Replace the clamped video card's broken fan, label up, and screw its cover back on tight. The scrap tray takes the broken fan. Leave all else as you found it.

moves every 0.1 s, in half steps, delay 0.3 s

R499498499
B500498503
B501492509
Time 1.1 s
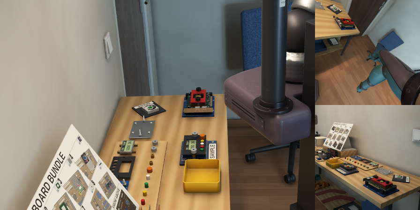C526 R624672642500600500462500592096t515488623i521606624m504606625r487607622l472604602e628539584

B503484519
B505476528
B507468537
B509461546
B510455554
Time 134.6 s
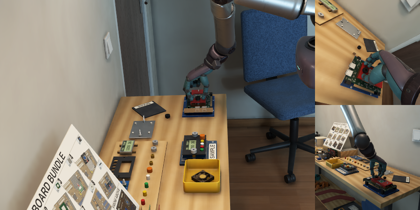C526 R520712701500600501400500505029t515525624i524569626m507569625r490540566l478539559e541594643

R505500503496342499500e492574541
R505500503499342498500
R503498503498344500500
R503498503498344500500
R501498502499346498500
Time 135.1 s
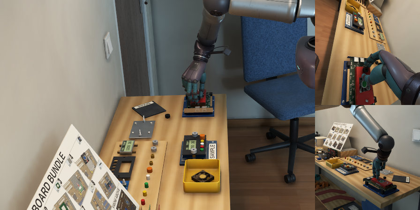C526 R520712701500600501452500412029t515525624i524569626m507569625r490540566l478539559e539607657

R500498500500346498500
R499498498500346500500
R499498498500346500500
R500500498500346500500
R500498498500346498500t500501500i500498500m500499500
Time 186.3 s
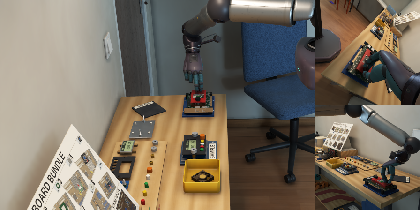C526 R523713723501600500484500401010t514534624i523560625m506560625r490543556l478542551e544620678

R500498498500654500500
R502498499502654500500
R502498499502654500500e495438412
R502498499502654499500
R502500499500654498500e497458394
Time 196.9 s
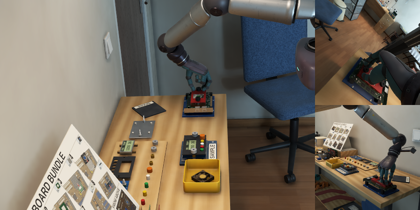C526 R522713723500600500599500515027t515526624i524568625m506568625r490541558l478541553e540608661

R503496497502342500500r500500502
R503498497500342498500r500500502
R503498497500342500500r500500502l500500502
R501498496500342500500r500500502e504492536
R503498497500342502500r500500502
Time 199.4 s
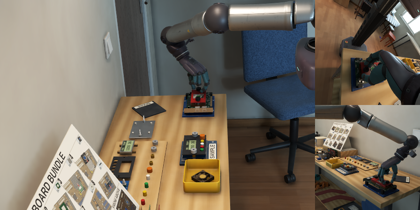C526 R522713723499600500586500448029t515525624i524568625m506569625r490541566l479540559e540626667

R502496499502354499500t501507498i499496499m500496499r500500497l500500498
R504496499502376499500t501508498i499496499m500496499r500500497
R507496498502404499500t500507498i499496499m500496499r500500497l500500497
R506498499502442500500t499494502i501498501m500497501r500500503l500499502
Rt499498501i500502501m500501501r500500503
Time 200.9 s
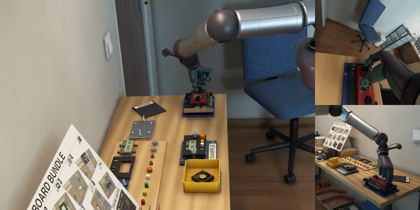C526 R522713722500600500559500580012t515534623i523561625m506561624r490540560l479540555e539619627

R503502503498652500500t503520493i499491497m500490496l500501499
R504500501498654500500t504522491i498490496m499489495r499501499l500501499
R504500501498656500500
R504500501498656500500r499501499l500501499
R504500501498656501500i498491497m500490496r500502499
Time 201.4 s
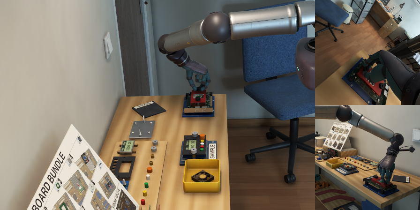C526 R522713723500600501600500506011t514535623i524560625m507562625r491541557l479540552e537626649

R504500499498656501500
R504500499498656501500
R504500499498656501500
R502500499500658502500
R503500497500658502500
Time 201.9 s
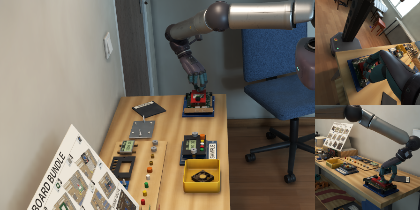C526 R522713723500600501549501413010t514535623i523560624m505560624r490543556l478542551e542625675

R501500496500658502500
R501500496500656502500
R501500496500656500500
R501500496500656500500
R501498496500656500500
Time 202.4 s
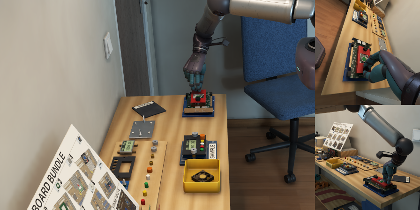C526 R523713723500600500442500418010t515535623i523561625m505560624r490543556l478542551e544612677

R500498498502656499500e494440406
R500498498502656499500t504523491m500493497
R500500498502656499500
R500498498502656500500
R500498498500656500500
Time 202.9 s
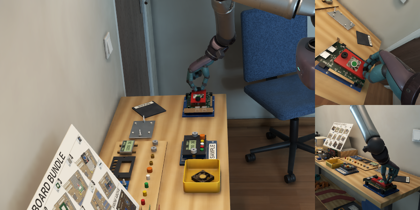C526 R523713723500600499401500517010t515534623i523560625m505559624r490543556l478542551e543597664

R500500500500656500500
R500500500500656498500e493518459
R500500500500656498500
R500498500500656498500
R500498500500656498500
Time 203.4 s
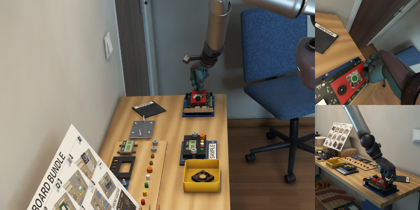C526 R522713723499600500472500596010t515534624i523559624m505559624r490543556l478542551e543591646

R500500500499656498500
R501500502499652498500
R501500502499650498500
R501498502496634499500t502512496i499495498m500496498
R504498501496610499500t500499500i500499500m500499500
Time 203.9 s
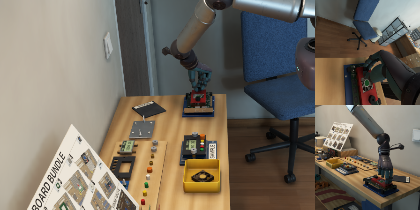C526 R522713723499600501575500566010t515535623i523560625m505559624r490543556l478542551e540601648

R504498501t500497500i500502500m500502500
R502498500498508500500t500496500i500504500m500504500
R500498498500450500500t501493500i500508500m500508500r500499502l500499501
R500498498500404500500t501493500m501508500r500497503l501497503
R500498498500372500500t501495501m501505501r500498506l500499504e493442402
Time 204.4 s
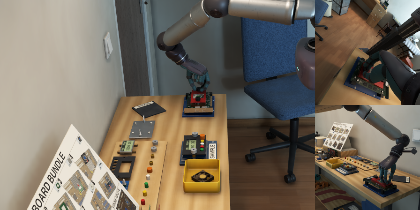C526 R522713723500600500599500484013t514532624i523561625m505560625r490543556l478542551e541612668

R502496499500356500500i500501501m501501501r500499504l500499503
R503496497500348500500l500501504
R503496497500344500500r500500502l501499504
R503498497502344499500r500500502l501499504
R503498497502344500500r500500502
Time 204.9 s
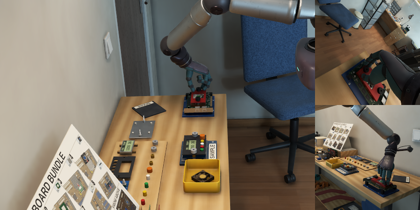C526 R522713723499600500590501544029t515525624i524569625m506569625r490540561l478540555e540604654

R503498497502344500500r500500502
R503498497500344500500r500500502
R503498497500344500500r500500502e503494554
R505500497500344502500
R505500497498344501500e501522591
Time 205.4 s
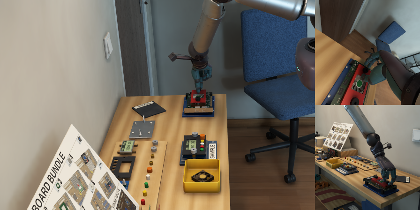C526 R522713723500600500500500600029t515524625i523568626m506568625r490540564l479539559e542592643

R505500497498344501500
R505500497498344501500
R506498499498344501500e507554598
R508500502498344501500
R508500502498344500500
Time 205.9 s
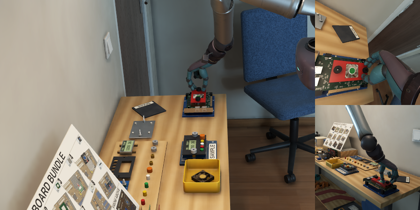C526 R522713723501600501410500544029t515524625i523568626m506568625r490540566l479539559e543593658

R508500502498344500500
R506498501498346500500
R505498503498346500500t500502500i500499500m500499500
R503498503498346500500
R504500501498348500500t500504499i500497499m500498499
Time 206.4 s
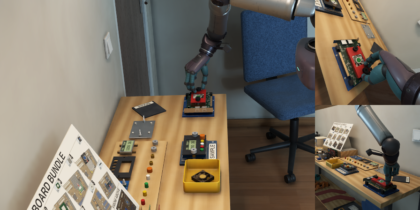C526 R522713723500600501421500439029t515524625i523568626m506568625r490540566l479539559e544605675

R502500500500350500500t501511497i500493498m500494498r500500498l500501499
R500498498500366500500t500505500i500495500m500495500r499500500l500501500
R499498498500390500500t499501501r500500501l500500501
R500498498499424498500t499494501i500500501m500497501r500500501
R500498500500458498500t500498500m500498500
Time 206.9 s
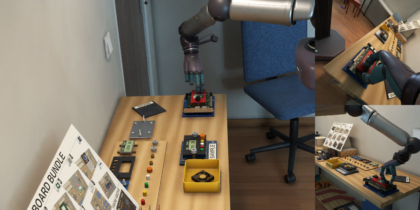C526 R523713723500600500520500402021t516530624i523565625m506566625r490540566l479539559e544620679

R502498500t501509497i499495498m500496498r500500499l500500499
Rt502520494i499491497m500492496r500500497l501500497
Rt502524492i498488496m499489495
Rt501518494i499491497m499491496r500500497l501501497
R502498499500504500500t501513496i499493498m500493497r500500497l501500497
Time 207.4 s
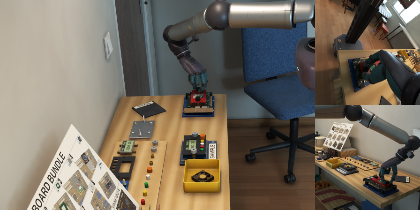C526 R522713723500600500567500426016t515531624i523562625m506562625r490540566l478539560e542625674

R502498499500524500500l501500498
R504500499500550502500r500500497l500500498
R504500501500584502500l500500498
R504500501500610500500
R504498501500624500500t502515495r500501497l500501498
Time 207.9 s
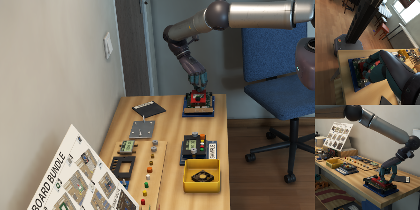C526 R522713723500600500565500424011t516534623i524560625m506560625r490540561l479539555e542624674

R504498499500628500500t503517494i498492497m499491496
R502498499500626500500t504519493i498490497m499490496l500501498
R502500499500624500500t504517494i498491497m499491496r500501499l500501499
R502498499500624502500t504519493i498490497m500490496l500501499
R502498499500620502500t503521492i498489496r499501499e497446470
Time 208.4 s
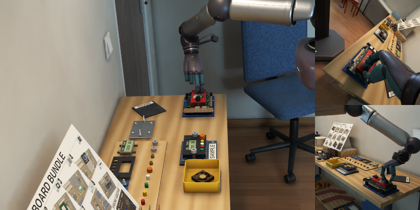C526 R522713723500600500497500400011t514535623i524560625m506561625r490541557l479540552e544617679

R502498499500596500500r499501499
R502498499500570500500r499502499
R502500499500552500500t503518493i498491496m499492496
R502500499500544500500t503513495i499493497m499494497
R502498499500542500500
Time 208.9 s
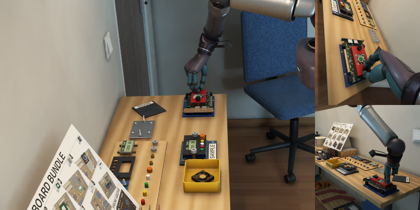C526 R523713723500600500422500437010t515535623i524560625m506560625r490542556l478542551e544606676

R502498499502544500500
R500498498502566500500
R500498498500588500500
R502498499500586500500
R502498499500568500500t503517494i498492497
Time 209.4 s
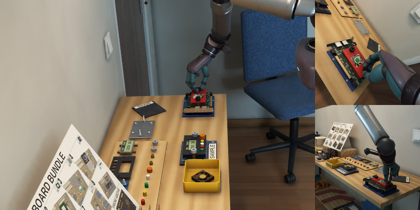C526 R523713723500600499405500468010t515534623i524560625m505560624r489543556l478542551e544601672

R502498499500552500500t503519493i498491497m500493497
R502498499500544500500t503517494i498492497m500494497e496490466
R500498498500542500500t502514496i498493498m500495498
R500498498502544499500
R500498498502560499500
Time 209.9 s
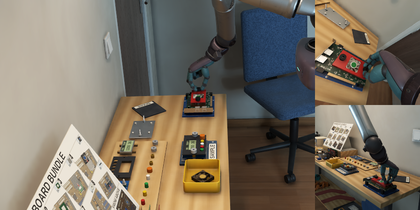C526 R523713723500600499402500520010t515535623i524560624m505559624r489543556l478542551e544595665

R500498498500576500500t503515495
R500498498500582500500t504518493i498491497m500493497
R502500500500578500500t504520492i498490496m500492497
R502500500500572500500t504521491i498489496m500491496
R502498500500566500500
